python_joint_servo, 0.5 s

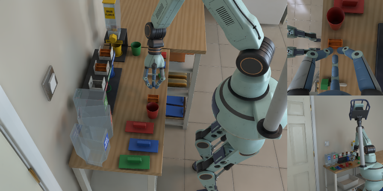R joints 23 32 121 42 44 -32, 368 -43 901, -3 48 -88, 89 -39 -24, 14, tips 0 -15 147, 13 7 147, -13 8 147. Torso joints 302. Base. Camera 317 843 1878, 7 -64 -76, -99 -10 -1
arm.servo_j([0.394, 0.550, 2.103, 0.732, 0.773, -0.557])
arm.gripper.move(0.014)
arm.move_thumb(0.000, -0.015, 0.147)
arm.move_index(0.013, 0.007, 0.147)
arm.move_middle(-0.013, 0.008, 0.147)
torso.move(0.302)
base.move(0.000, 0.000, 0.000)

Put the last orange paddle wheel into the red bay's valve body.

arm.servo_j([0.399, 0.578, 2.121, 0.809, 0.756, -0.612])
